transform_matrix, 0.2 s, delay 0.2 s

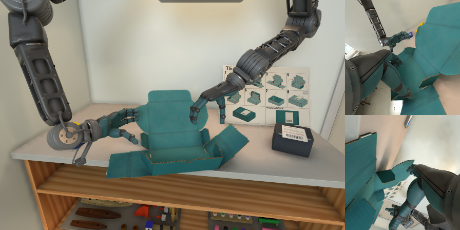R 171 -167 109, -28 95 -14, -96 -27 6, 96, tips 15 -36 107, 21 129 108, 4 130 109, -12 130 105. L 114 53 134, 7 -10 -99, -30 95 -11, 90, tips 15 6 124, 21 -99 126, 4 -100 125, -12 -100 122. Base. Camera 738 14 387, -92 -12 -36, -14 99 2
right matrix: -0.015 -0.960 -0.278 0.171 -0.149 -0.273 0.950 -0.167 -0.989 0.056 -0.139 0.109; gripper: 0.096; thumb: 0.015 -0.036 0.107; index: 0.021 0.129 0.108; middle: 0.004 0.130 0.109; ring: -0.012 0.130 0.105
left matrix: -0.951 -0.300 0.069 0.114 -0.306 0.947 -0.098 0.053 -0.036 -0.114 -0.993 0.134; gripper: 0.090; thumb: 0.015 0.006 0.124; index: 0.021 -0.099 0.126; middle: 0.004 -0.100 0.125; ring: -0.012 -0.100 0.122
base: 0.000 0.000 0.000

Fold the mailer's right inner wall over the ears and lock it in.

right matrix: 0.012 -0.958 -0.287 0.166 -0.357 -0.272 0.894 -0.172 -0.934 0.092 -0.345 0.111; index: 0.022 0.129 0.108; ring: -0.012 0.131 0.104
left matrix: -0.944 -0.324 0.063 0.134 -0.325 0.946 -0.016 -0.012 -0.054 -0.035 -0.998 0.103; gripper: 0.091; thumb: 0.015 0.006 0.125; index: 0.021 -0.099 0.125
